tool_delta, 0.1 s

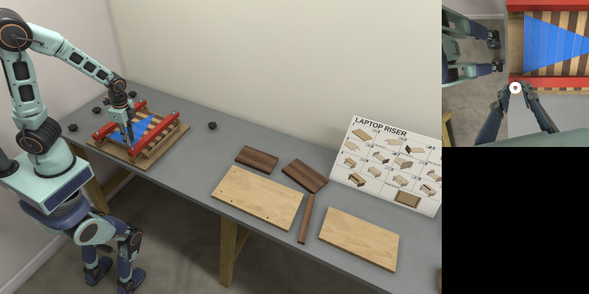R -387 842 943, 0 100 0, 24 0 97, 29. Base. Camera 991, 1 68 73, 100 -2 0

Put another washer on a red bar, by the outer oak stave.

R500502500501500500490 B494498500
